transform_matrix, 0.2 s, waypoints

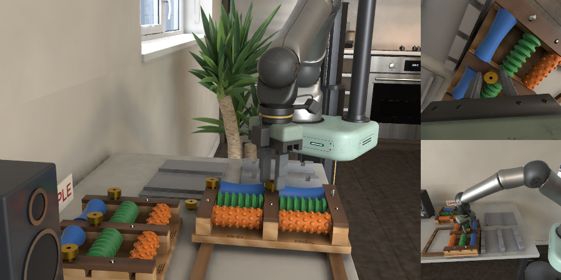R 629 242 94, 0 0 -100, 37 93 0, 36. Base. Camera 1411 676 409, -77 -58 -26, -61 80 2
matrix: -0.929 0.370 0.002 0.629 0.370 0.929 0.001 0.242 -0.001 0.002 -1.000 0.094; gripper: 0.036
base: 0.000 0.000 0.000

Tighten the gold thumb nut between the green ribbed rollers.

matrix: -0.997 -0.074 0.001 0.629 -0.074 0.997 0.002 0.242 -0.001 0.002 -1.000 0.094
